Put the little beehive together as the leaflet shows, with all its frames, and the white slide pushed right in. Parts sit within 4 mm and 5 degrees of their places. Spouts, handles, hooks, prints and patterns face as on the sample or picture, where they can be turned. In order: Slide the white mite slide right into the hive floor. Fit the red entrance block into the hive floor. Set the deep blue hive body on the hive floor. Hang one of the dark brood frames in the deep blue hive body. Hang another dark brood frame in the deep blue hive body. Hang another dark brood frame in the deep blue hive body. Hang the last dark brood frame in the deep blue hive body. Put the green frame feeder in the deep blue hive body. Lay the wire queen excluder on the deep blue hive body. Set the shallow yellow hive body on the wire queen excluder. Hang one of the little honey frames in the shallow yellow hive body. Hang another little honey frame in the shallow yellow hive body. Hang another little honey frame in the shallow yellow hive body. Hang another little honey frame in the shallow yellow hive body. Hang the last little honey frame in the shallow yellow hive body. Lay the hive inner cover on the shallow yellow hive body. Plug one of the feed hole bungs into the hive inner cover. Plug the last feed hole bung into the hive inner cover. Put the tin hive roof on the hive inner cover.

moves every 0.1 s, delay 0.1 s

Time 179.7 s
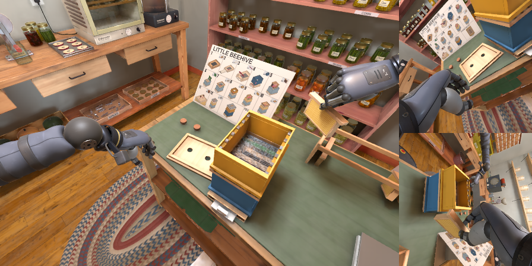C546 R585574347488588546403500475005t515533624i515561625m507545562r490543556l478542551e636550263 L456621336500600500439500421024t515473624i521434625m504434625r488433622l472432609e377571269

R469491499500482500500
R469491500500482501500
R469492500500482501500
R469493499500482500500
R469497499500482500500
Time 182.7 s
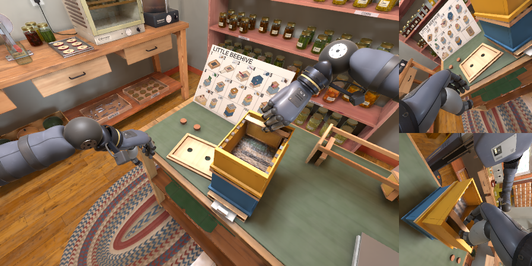C546 R550591346467588533441508420005t515533624i515561625m507545562r490543556l478542551e624546289 L456621336500600500439500421024t515473624i521434625m504434625r488433622l472432609e377571269

R499499498506503496500t500503499i500497499
R499499499504502497500t500499500i500501500
Rt500498500i499502500
R500500500t500498500i500502500
hold
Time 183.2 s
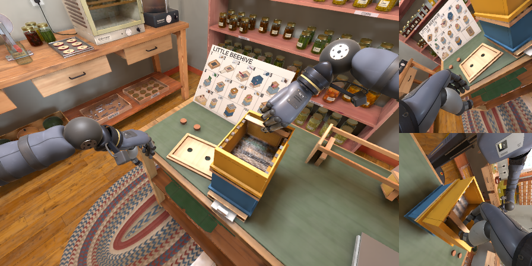C546 R550591346471588539439514422008t515531624i515563625m507545562r490543556l478542551e625546288 L456621337500600500439500421024t515473624i521434625m504434625r488433622l472432609e377571269

R502498500i500501500
R507491499497501502500
R514483498494502503500t500498500
R526482495494508501500i500499500
R535484492495514498500m500499504r500498504l501498502e514498476
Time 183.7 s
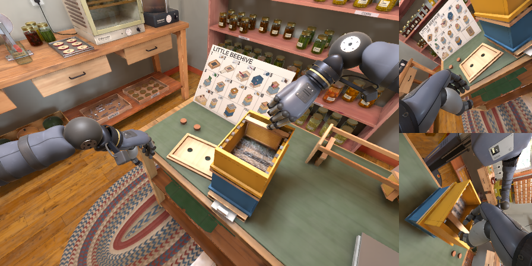C546 R556585344471589534434508425010t515530624i515564625m507545562r490543556l478542551e627546284 L456621336500600500439500421024t515473624i521434625m504434625r488433622l472432609e377571269

R540487490495517497500r500499503l500499503e516499470
R541489490496518497500m500499508r500498507l501498505e515501469
R542494490495517497500m499500505r500499505l500499504
R541498491495517498500r500500504
R541503492495518498500m500500502r500500502l500500502
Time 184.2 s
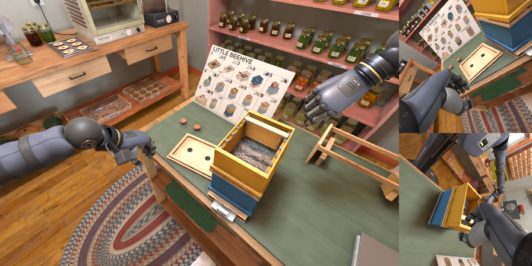C546 R579581339487593533414506450009t515530624i515564625m506544570r490541563l478540557e635547268 L456621336500600500439500421024t515473624i521434625m504434625r488433622l472432609e377571269

R542507492495518498500m500500502r500500502
R542512491495517499500m500500502l501500502
R541515491495517499500m500500502r500500502
R541517491495517499500m500500502
R542517492495517499500m500500502
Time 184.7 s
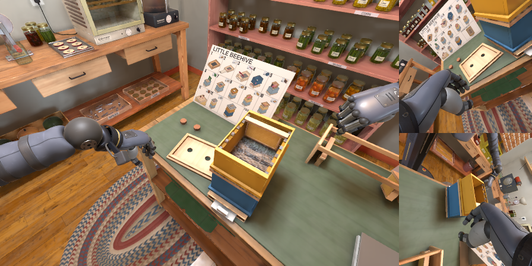C546 R603588334499596526402504480009t515530624i515564625m506544573r490541566l479540559e638552254 L456621336500600500439500421024t515473624i521434625m504434625r488433622l472432609e377571269

R542517492495517500500
R542518492495518500500
R542518492495518500500
R542518491495517501500
R542519491495517501500e499505490
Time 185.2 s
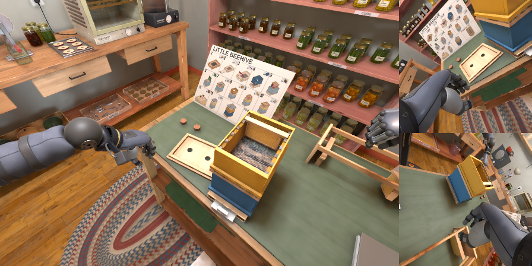C546 R627598330505599516401503513009t515530624i515564625m506544574r490541566l479540559e639555246 L456621336500600500439500421024t515473624i521434625m504434625r488433622l472432609e377571269

R542521492495517501500e500505493
R542523492495518502500
R542525491495518502500
R542527492496517502500
R542529492497517502500
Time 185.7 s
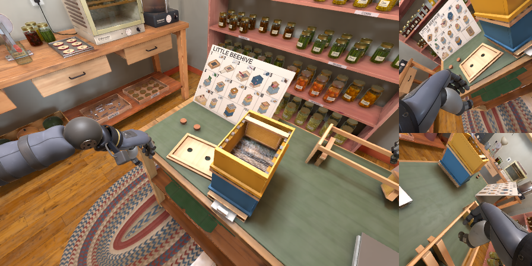C546 R650611325504600505411502545009t515530624i515564625m506544574r490541566l479540559e639556245 L456621336500600500439500421024t515473624i521434625m504434625r488433622l472432609e377571269

R542530492497517502500
R539530492496516503500
R531524494497513503500
R523516496498509501500
R512508498
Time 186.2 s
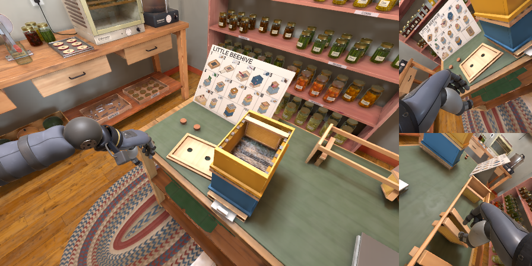C546 R668624321499600499425500566009t515530624i515564625m506544574r490541566l479540559e638555252 L456621336500600500439500421024t515473624i521434625m504434625r488433622l472432609e376571269

hold
R500500499
hold
R500500500500501500500
R500504500
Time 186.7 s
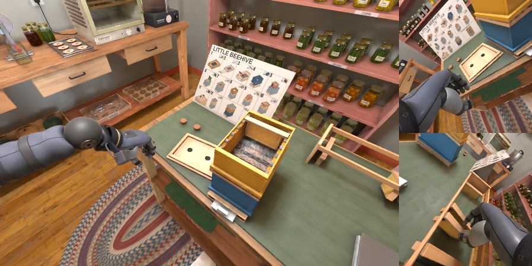C546 R670626321500600498426501568009t515530624i515564625m506544574r490541566l479540559e638555255 L456621336500600500439500421024t515473624i521434625m504434625r488433622l472432609e377571269

R500508499501500500500
R500510499501500500500
R500509499
R500505499
hold
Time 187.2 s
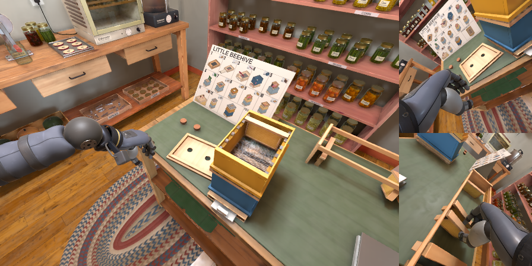C546 R670630320500600499427500568009t515530624i515564625m506544574r490541566l479540559e638555256 L456621336500600500439500421024t515473624i521434625m504434625r488433622l472432609e377571269

hold
hold
R500500500
hold
hold
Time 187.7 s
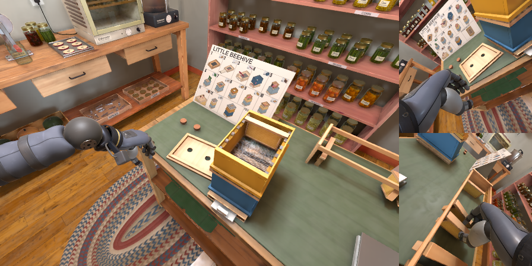C546 R670630320500600499427500568009t515530624i515564625m506544574r490541566l479540559e638555256 L456621336500600500439500421024t515473624i521434625m504434625r488433622l472432609e377571269

hold
hold
Rt500503500i500496500
Rt500504500i500495500
Rt500504500i500495500
Rt501504500i501494500
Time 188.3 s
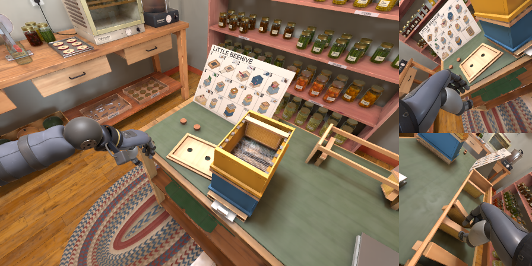C546 R670630320500600499427500568004t515532624i516560626m506544574r490541566l479540559e638555256 L456621336500600500439500421024t515473624i521434625m504434625r488433622l472432609e377571269

Rt500504500i500495500
Rt500504500i501494500
Rt500504500i501495499
Rt500504500i501496499
R500499500t500504500
